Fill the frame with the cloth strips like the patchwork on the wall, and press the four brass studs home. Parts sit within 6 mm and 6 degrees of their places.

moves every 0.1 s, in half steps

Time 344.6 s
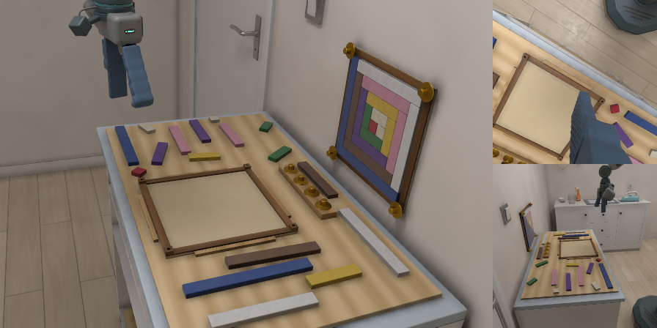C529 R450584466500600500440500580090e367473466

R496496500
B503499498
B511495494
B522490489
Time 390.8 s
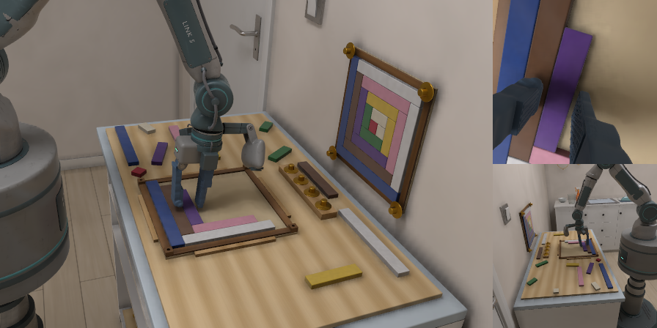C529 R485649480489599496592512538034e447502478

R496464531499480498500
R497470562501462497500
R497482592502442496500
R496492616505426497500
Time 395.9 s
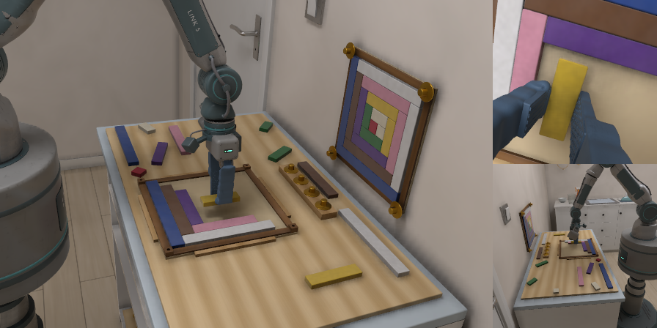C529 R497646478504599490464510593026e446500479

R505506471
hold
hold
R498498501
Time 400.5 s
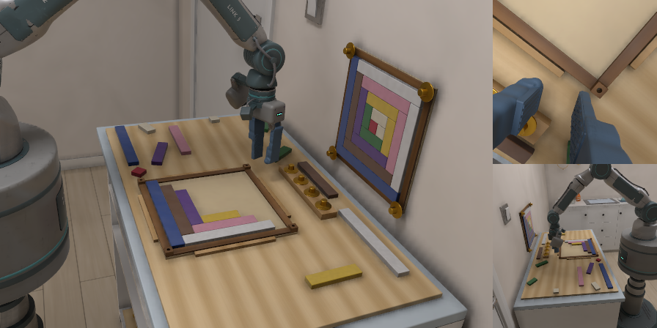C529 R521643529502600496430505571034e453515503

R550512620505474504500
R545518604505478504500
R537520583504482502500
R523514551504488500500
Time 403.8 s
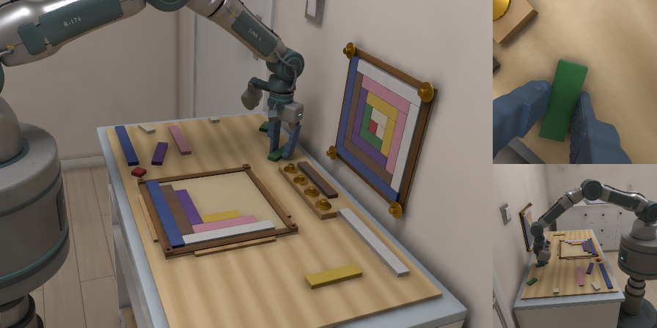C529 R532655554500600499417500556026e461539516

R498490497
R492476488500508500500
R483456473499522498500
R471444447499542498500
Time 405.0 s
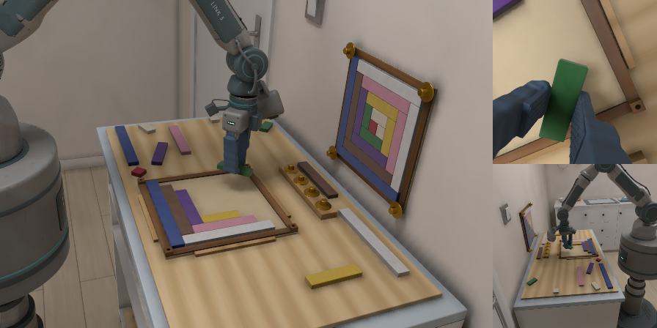C529 R504642506497600494546507588026e448506493

R433508388493596504500
R438516399496588505500
R448520415496576505500
R461518439496554505500
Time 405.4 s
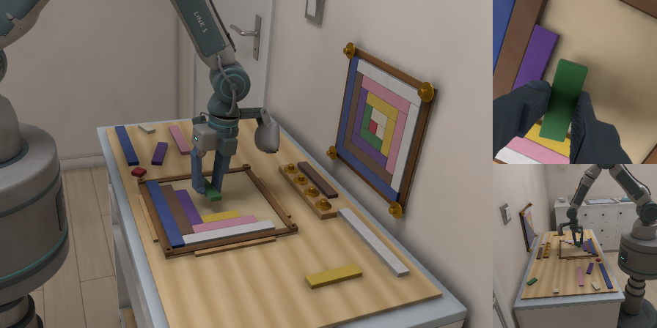C529 R492646486490599495588511546026e447502482

R477510465497530502500
R490504485498514501500
hold
hold
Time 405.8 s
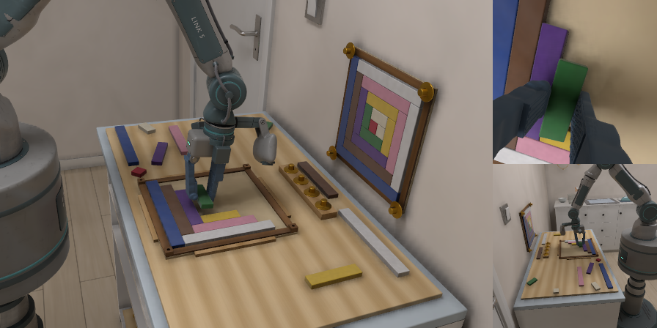C529 R491647483488599496592513537026e448502479

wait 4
R497498502
hold
hold
hold
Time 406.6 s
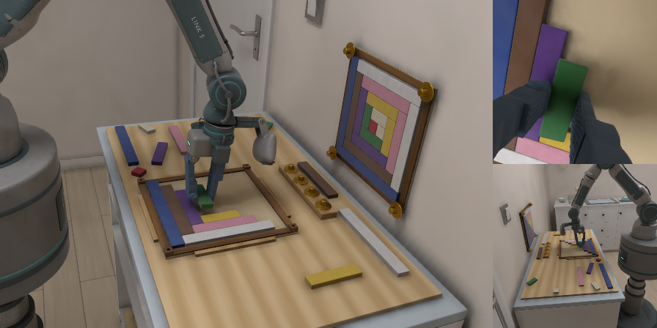C529 R491647483488599496592513537026e448502479

R498504501
R497510502
R496518500
R496518500
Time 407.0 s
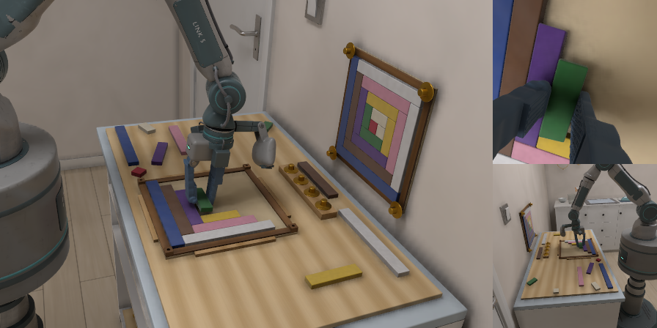C529 R490650483488599496592513537026e449504479

R497514499
R499508498
R495502496
R495500496
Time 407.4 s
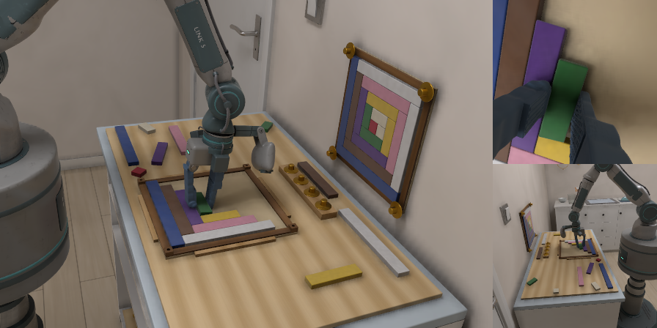C529 R490652482488599496592512537026e451505479

R496498498
hold
hold
R497498499499500498510
R497498499499500498508
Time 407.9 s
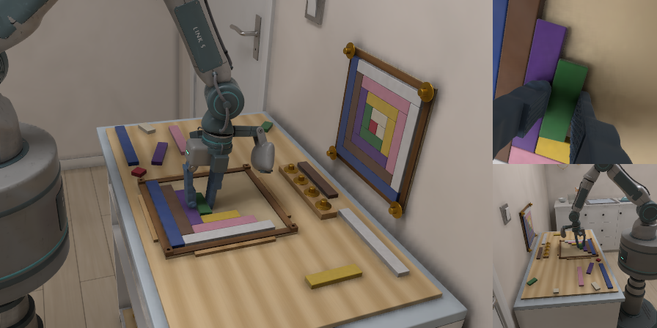C529 R490652482489599495592512537026e451505479

R497496499500500500500
hold
R498496501
R504496502
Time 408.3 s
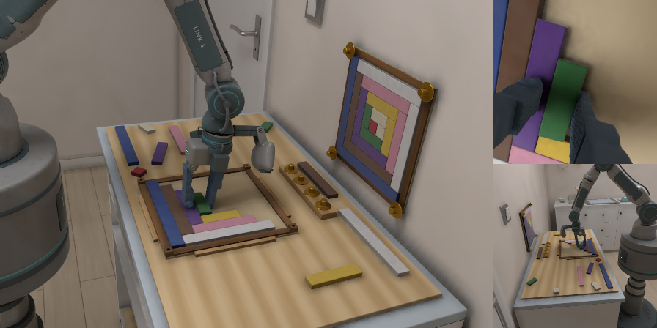C529 R490652482489599496592512537034e451505479

R505492504
R502488503
R499478506
R498466511
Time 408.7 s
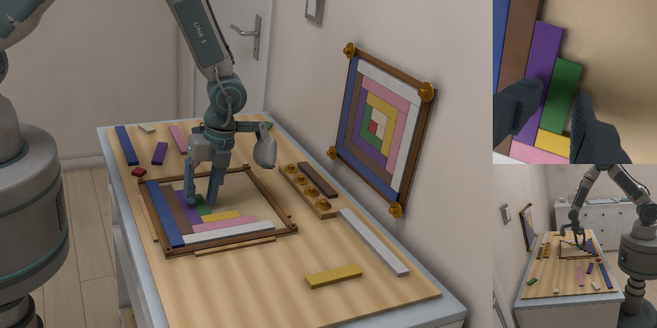C529 R491649483489599496592512537034e450504479

R498460530
R496466560501498497500
R497478592
R495488619501500497500
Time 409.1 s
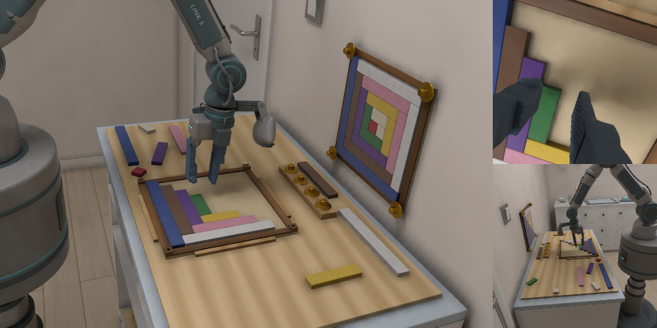C529 R491643498490599495592511538034e445500485

R496496631502500496500
R496498635
R496498635503498498500
R495498636505498497500
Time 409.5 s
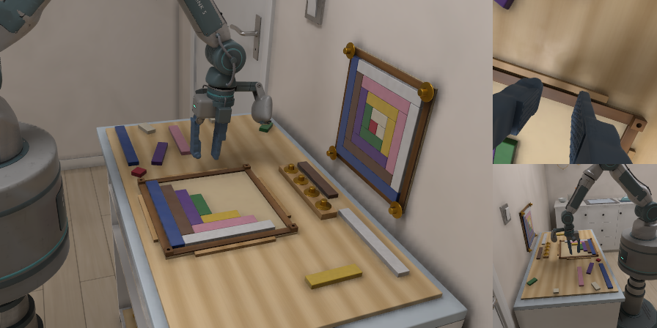C529 R490643526492600496592509539034e443503501

R495498636504498495500
R496498635
R496498635502500496500
R497498637505498497500
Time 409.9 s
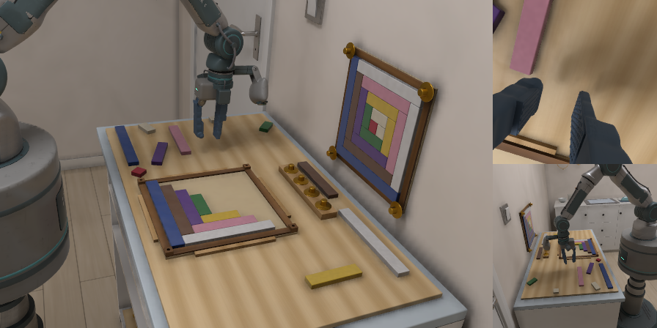C529 R490643555495600496592506540034e440509515

R497498637505498497500
R498500634504500495500
R497502633504500495500
R497508633505498497500
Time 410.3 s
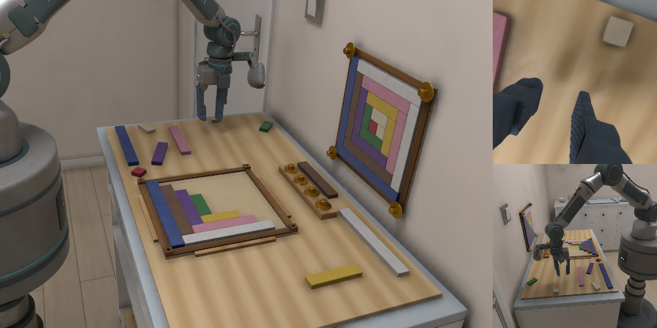C529 R490643581498600498591503540034e438519530

R499514621505498497500
R499520603
R499516572503500498500
R500510540
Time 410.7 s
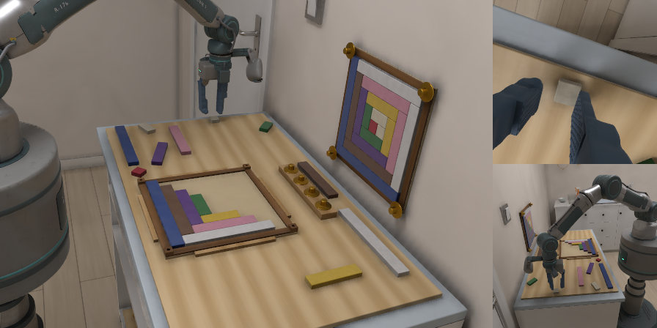C529 R489647603499600499591501541034e437533541

R501502516
R499500503502500499500
hold
hold
hold
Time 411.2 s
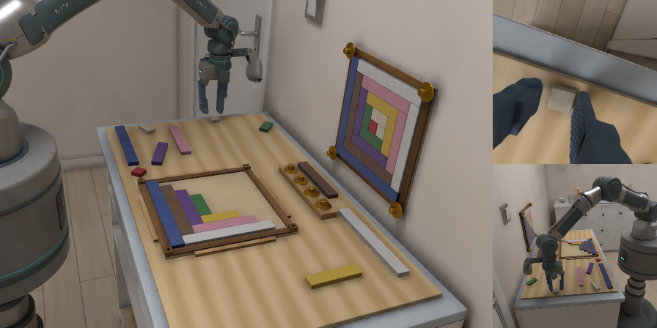C529 R489648605500600500591500541034e437534542

hold
R501496497
R501496494
hold
hold
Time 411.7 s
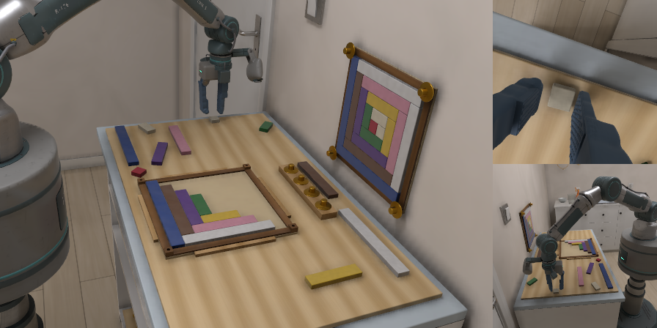C529 R490648605500600500591500541034e438534542

hold
R500504496
R500514496
R500522496
R501524497
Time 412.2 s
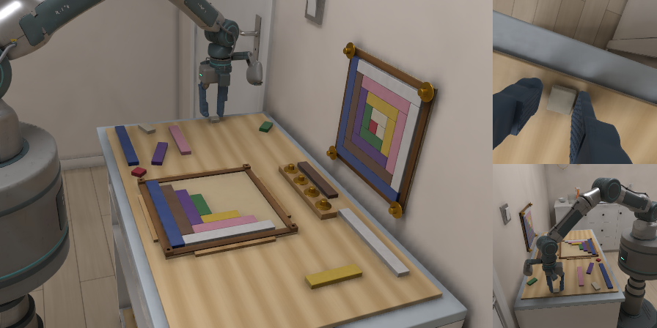C529 R490651605500600500591501541034e438536542

R501518497
R498512497
R498504497
hold
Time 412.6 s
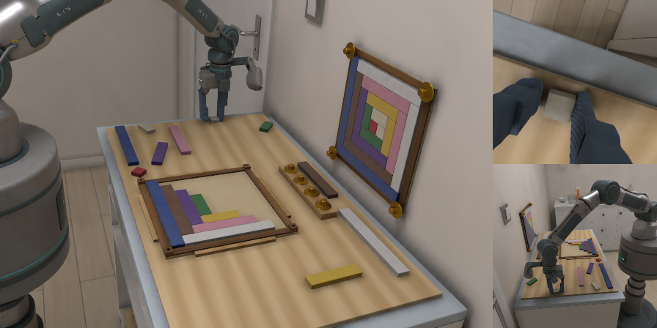C529 R490655605500600500591500541034e439538543

hold
R499498498500500500488
hold
hold
hold
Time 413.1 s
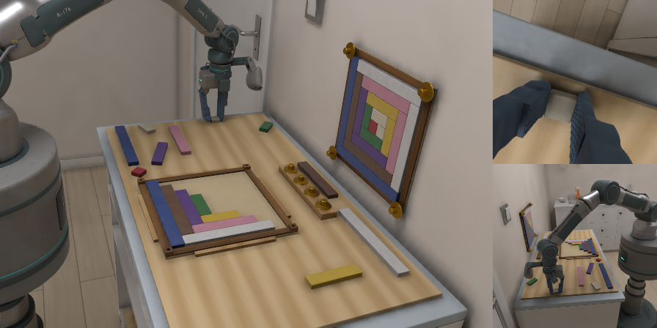C529 R490655605500600500591500541026e439538543

hold
hold
R499494498502500499495
R499490498
R498476494
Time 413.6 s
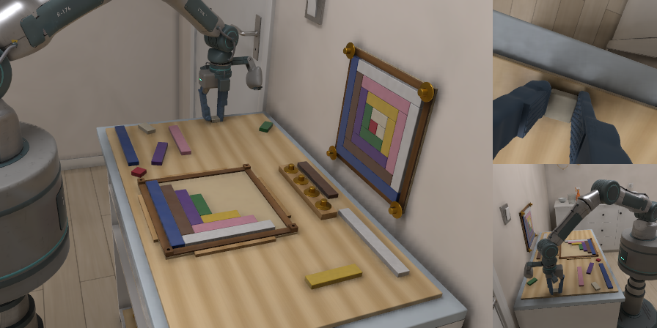C529 R490654605500600500591500541026e438537543

R499456487
R502444466498500501500
R504446436
R507460403498500504500
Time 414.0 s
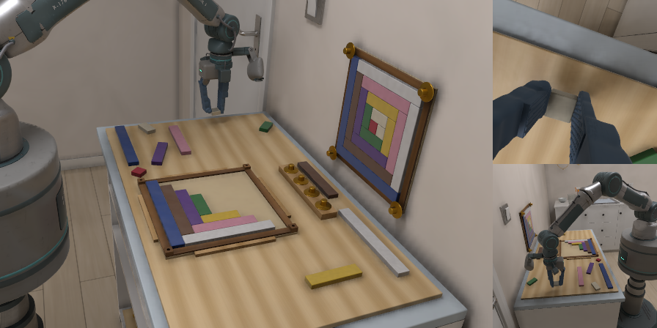C529 R490645598500600500591500541026e438528538

R508476379
R511490365498502504500
R510496360498502504500
R510498360498502504500
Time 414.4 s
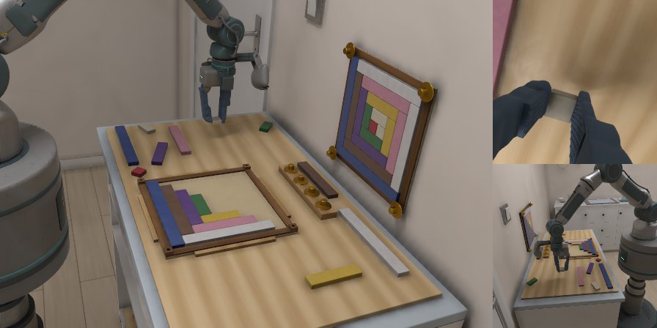C529 R492642571497600499591503540026e440515524

R510498360496502505500
R510498360
R510498360498502504500
R509496359498502504500
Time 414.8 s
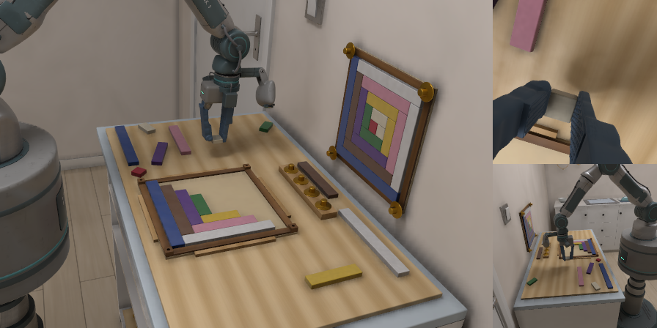C529 R494642542494600499592506539026e443507509

R510496360495500503500
R510498360495500503500
R510500360
R512502362498502504500
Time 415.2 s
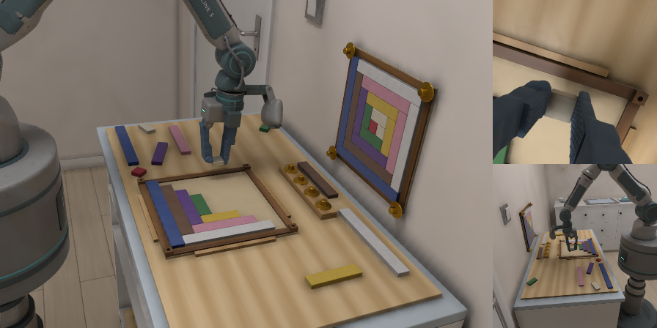C529 R497642512492600497592509539026e446503494

R512506362
R509514373495502503500
R509520392
R505518423497500502500
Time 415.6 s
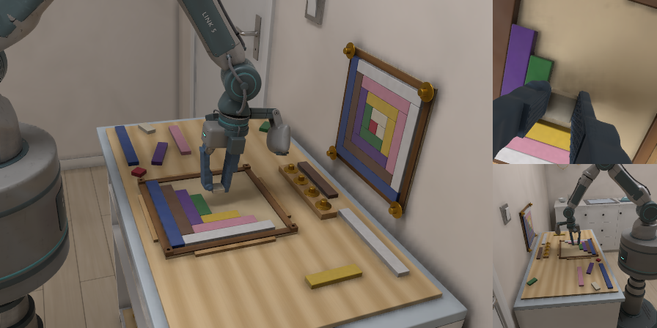C529 R499645486489599496592511537026e449504480

R503512456
R501504483
R501500497
hold
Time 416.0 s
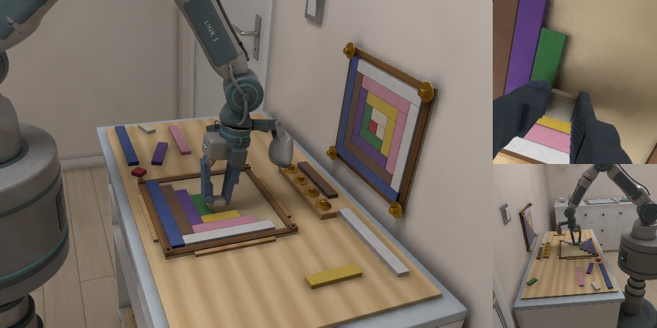C529 R499647480489599496592512537026e451505477

hold
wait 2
R498498504
hold
R497498502
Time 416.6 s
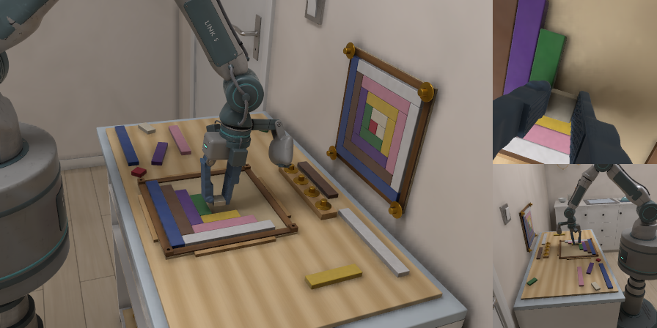C529 R499647480489599496592512537026e451505477

hold
hold
R497504499
R496512498
R496518498
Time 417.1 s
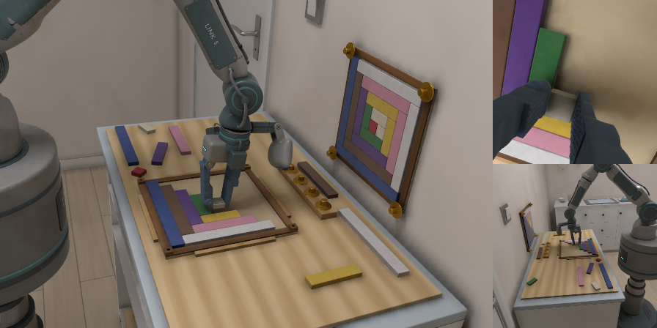C529 R499649480489599496592512537026e452506477

R497518499
R497514499
R497508499
R496502498
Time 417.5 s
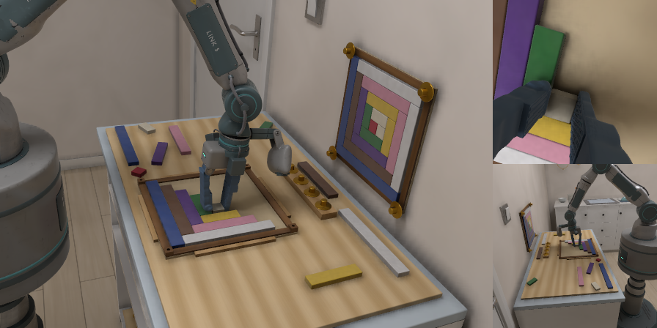C529 R499652480489599496592512537026e454508477

R495498496
hold
hold
R497498499
